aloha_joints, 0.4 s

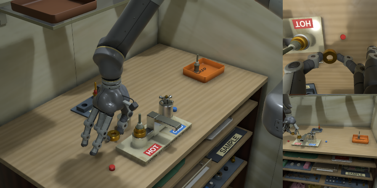R joints -4 58 13 92 -31 38 -63, 624 144 97, 0 0 -100, 12 99 0, 34, tips 0 -30 175, 30 107 171, 0 27 178, -30 94 176. Torso joints 910. Camera -88 923 860, 53 -68 -51, -79 -61 0
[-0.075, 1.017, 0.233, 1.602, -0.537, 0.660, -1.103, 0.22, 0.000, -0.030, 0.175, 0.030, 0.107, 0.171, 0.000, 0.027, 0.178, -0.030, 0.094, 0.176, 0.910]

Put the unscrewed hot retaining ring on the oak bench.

[-0.214, 1.155, 0.117, 1.450, -0.371, 0.636, -0.653, 0.12, 0.000, -0.014, 0.170, 0.030, 0.108, 0.171, 0.000, 0.001, 0.168, -0.030, 0.095, 0.176, 0.910]
